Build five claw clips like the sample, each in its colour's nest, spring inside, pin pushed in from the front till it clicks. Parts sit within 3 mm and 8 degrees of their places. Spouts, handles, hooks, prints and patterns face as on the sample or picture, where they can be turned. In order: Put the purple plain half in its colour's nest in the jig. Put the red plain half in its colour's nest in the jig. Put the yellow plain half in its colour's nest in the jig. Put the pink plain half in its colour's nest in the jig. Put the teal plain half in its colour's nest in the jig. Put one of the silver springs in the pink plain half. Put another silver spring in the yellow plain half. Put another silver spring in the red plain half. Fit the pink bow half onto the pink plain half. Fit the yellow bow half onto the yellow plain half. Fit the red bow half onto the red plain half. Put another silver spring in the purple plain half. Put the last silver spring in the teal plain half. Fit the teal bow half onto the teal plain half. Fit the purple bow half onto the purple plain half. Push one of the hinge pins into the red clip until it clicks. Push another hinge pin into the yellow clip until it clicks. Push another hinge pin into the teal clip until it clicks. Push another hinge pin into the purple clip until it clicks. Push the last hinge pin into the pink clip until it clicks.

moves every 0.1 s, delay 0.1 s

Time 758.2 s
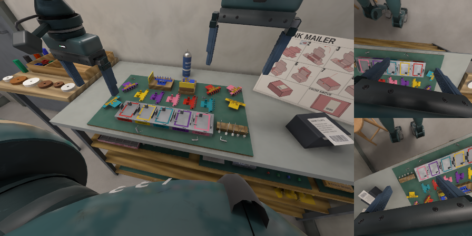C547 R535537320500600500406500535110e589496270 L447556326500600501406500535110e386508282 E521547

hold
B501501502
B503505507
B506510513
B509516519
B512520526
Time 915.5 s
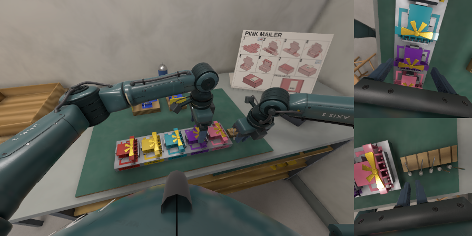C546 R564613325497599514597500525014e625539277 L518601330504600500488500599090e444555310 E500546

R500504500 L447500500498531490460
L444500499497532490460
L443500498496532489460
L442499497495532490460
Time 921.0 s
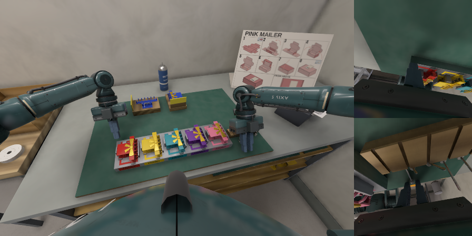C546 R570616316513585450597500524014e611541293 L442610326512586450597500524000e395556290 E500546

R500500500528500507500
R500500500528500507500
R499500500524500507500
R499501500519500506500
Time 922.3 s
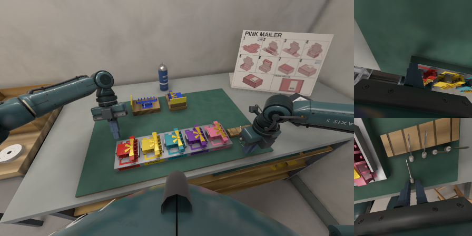C546 R570617317500600500597500525014e627540273 L442610326512586450597500524000e395556291 E500546

R500503501500498500500
R500504500
hold
R500501500
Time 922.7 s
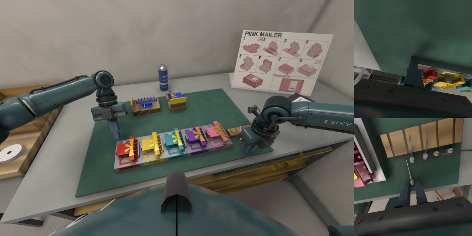C546 R570618317500600500596500526014e627540274 L442610326512586450597500524000e395556291 E500546

R500500500500500500486
hold
hold
hold
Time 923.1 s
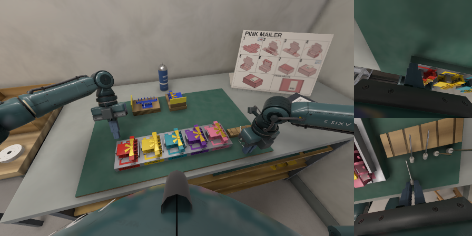C546 R570618317500600500596500526008e627540274 L442610326512586450597500524000e395556291 E500546

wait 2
R500491500
R499479500
R493468499e499487500
R485463497
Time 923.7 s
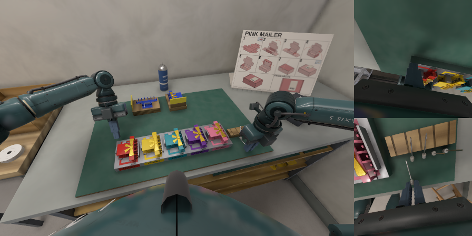C546 R569610317500600500597500526008e627537273 L442610326512586450597500524000e394556291 E500546

R472471493500500500500
R460484491501501499500
R449495488
R443499487501500500500e465491541
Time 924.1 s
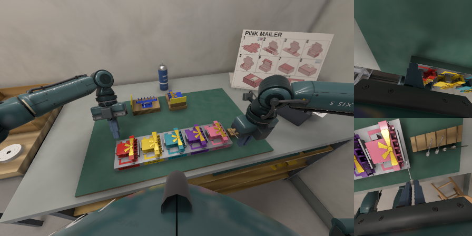C546 R556601314501600501597498526008e623533279 L442609326512586450597500524000e394556291 E500546

R441500486502500500500e459492542
R441500486e451496541
R440501486501500499500e446498539
R441500486501501499500e440499534
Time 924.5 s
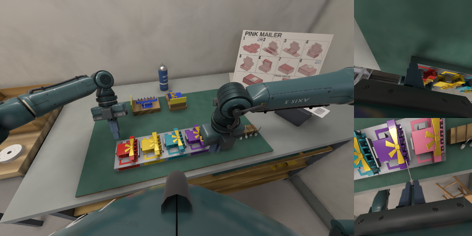C546 R527602307503600503597496526008e598530301 L442610326512586450597500524000e394556291 E500546

R441500485e439498527
R441500485502500500500e436499521
R441500486
R440500486501500500500 L500500500
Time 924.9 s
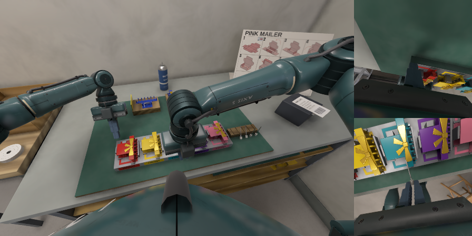C546 R501601300504600506597494525008e571530311 L442610326512586450597500524000e395556291 E500546

R441500486501500499500 L501504499
R441500486502500499500 L501507498
R442500487 L501508497
R445500487502500500500 L501507498
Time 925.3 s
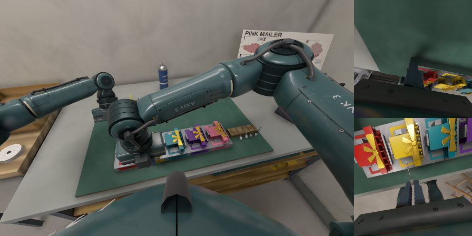C546 R476601294506600507597492524008e543532310 L443612325512586450597500524000e395557290 E500546

R456500489 L500506498
R467502492501500500500 L500506498
R481509497 L500508497
R492516499 L500511497
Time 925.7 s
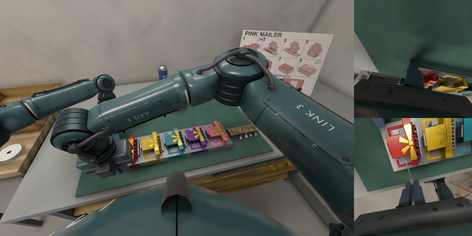C546 R460603290507599509597491524008e527534305 L443613325513586451597500524000e394558290 E500546

R498518501
R499516501 L500512497
R500511501
R500505501
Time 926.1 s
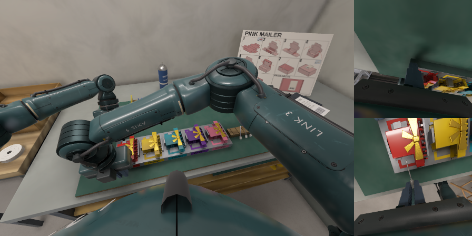C546 R460610290506599509597492524008e526537305 L443613325512586450597500524000e395558291 E500546

R500502501
hold
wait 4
R499500502
hold
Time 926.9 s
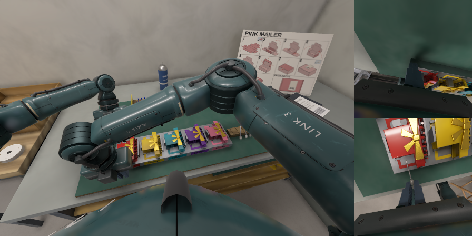C546 R460610290506599509597492524008e526538305 L443613325512586450597500524000e395558291 E500546

hold
hold
R499501502500501500500
R498501503500503500500
R497501504500504500500
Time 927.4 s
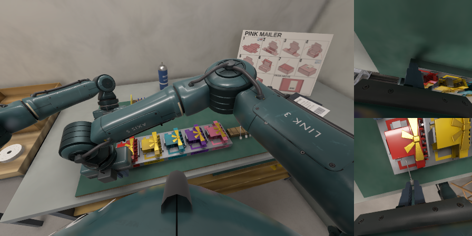C546 R459610291507599509597492522008e526538305 L443613325512586450597500524000e395558291 E500546

R498501505
R499501506
R499500506
R498500506
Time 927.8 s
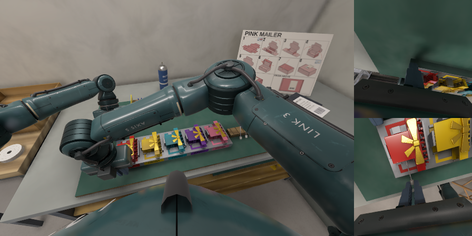C546 R459610293507599509598492520008e526538305 L443613325512586450597500524000e395558291 E500546

R498500507
R498500507
R498500506
R498501506
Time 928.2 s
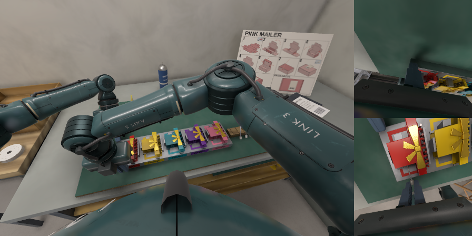C546 R458610296507599509598492520008e526538305 L443613325512586450597500524000e395558291 E500546

R498501505
hold
hold
R500500502
R499500506
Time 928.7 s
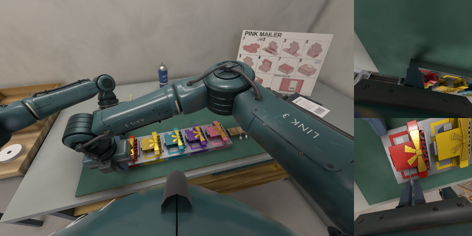C546 R458610297507599509598492520008e526538305 L443613325512586450597500524000e395558291 E500546

R498500510
R497501512
R497500513
R498500511
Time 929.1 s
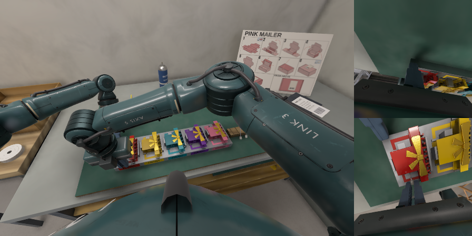C546 R457610299507599507598491520008e525539305 L443613325512586450597500524000e395558291 E500546

R497501513
R497501516
R497501518
R497501517
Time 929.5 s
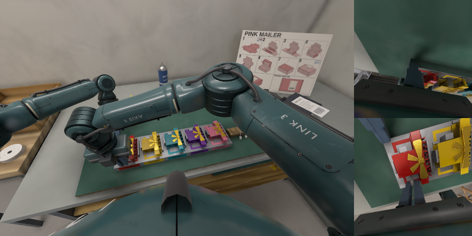C546 R457610302507600507597492521008e525539305 L443613326512586450597500524000e395558291 E500546

R497501515
R497501515
R498501514
R498501512
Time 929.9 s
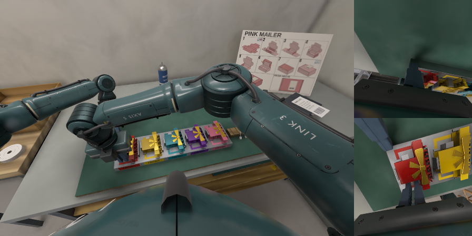C546 R456610304507599507597491521008e525540305 L443613326512586450597500524000e394558291 E500546

hold
hold
R499501508
R500501505
R500501502
